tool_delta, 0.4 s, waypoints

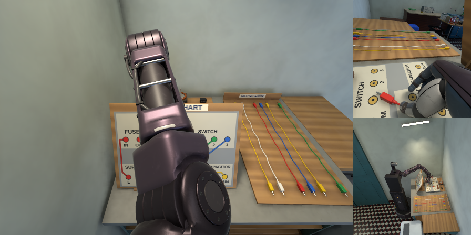R 65 488 555, 31 86 41, 80 0 -59, 12, tips 13 22 104, 12 57 105, 6 37 62, -8 34 56, -18 33 50. Base. Head -80 42. Camera 573, 0 67 74, 100 0 0

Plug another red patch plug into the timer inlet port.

R513501549495499507501t500499500i501499500m500500500r500500500l500499500 B500500500
